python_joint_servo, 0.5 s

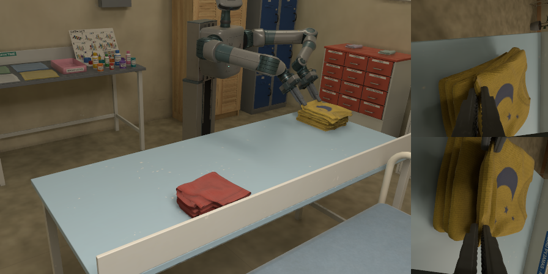R joints 88 13 -106 120 39 -101 33, 612 -20 98, 72 -14 -68, 66 -19 73, 7. L joints 96 41 -117 125 -151 54 1, 651 116 95, 66 -30 -68, 66 -20 73, 7. Torso joints 664. Base. Camera 1304 -2111 779, -50 77 -39, 83 55 3
right.servo_j([1.541, 0.228, -1.847, 2.093, 0.688, -1.763, 0.581])
right.gripper.move(0.007)
left.servo_j([1.680, 0.721, -2.039, 2.176, -2.633, 0.936, 0.022])
left.gripper.move(0.007)
torso.move(0.664)
base.move(0.000, 0.000, 0.000)

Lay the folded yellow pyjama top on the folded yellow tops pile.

right.servo_j([1.518, 0.203, -1.875, 2.112, 0.648, -1.803, 0.623])
right.gripper.move(0.006)
left.servo_j([1.637, 0.739, -2.042, 2.211, -2.729, 0.966, 0.062])
left.gripper.move(0.006)
